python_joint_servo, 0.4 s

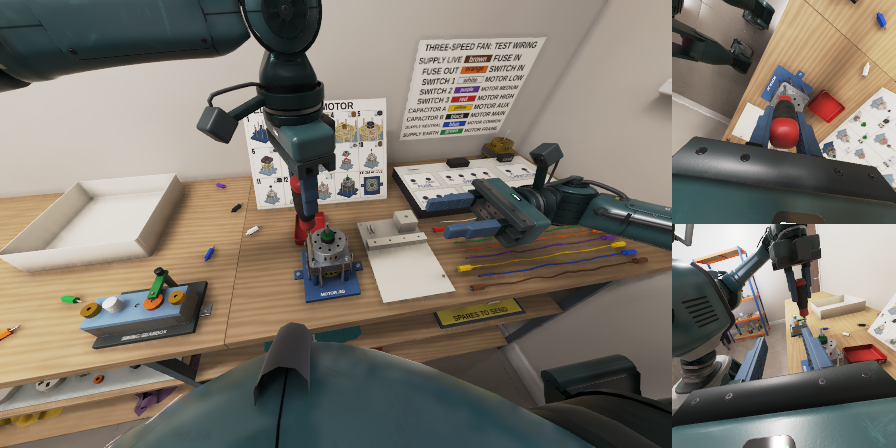R joints 90 92 -106 119 -1 63 -105, 326 -215 241, 0 100 0, 100 0 0, 48. L joints 115 14 -91 97 115 -92 13, 379 -12 259, 0 -1 -100, 94 33 0, 29. Torso joints 382. Base. Head -10 45. Camera 110 -13 473, 70 -12 -71, -17 -99 0
right.servo_j([1.579, 1.609, -1.843, 2.072, -0.011, 1.104, -1.835])
right.gripper.move(0.048)
left.servo_j([2.008, 0.245, -1.581, 1.695, 2.005, -1.608, 0.220])
left.gripper.move(0.029)
torso.move(0.382)
base.move(0.000, 0.000, 0.000)
head.move(-0.166, 0.785)

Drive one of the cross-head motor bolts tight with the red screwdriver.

left.servo_j([2.110, 0.229, -1.697, 1.683, 2.098, -1.517, 1.090])
left.gripper.move(0.000)
head.move(-0.165, 0.785)
